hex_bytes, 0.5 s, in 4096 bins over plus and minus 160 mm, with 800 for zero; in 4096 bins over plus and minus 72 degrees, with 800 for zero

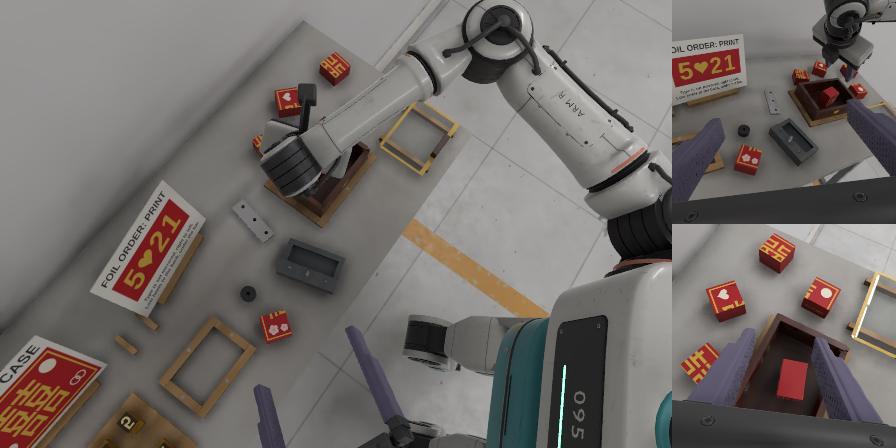R 37 743 405, 18 77 62, 96 1 -29, 60. L 19 600 5, -29 47 84, 78 -38 49, 128. Camera 859, 8 95 30, 100 -9 0

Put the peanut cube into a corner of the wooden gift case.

7A48ED774AD47D247284A800800800800800800000
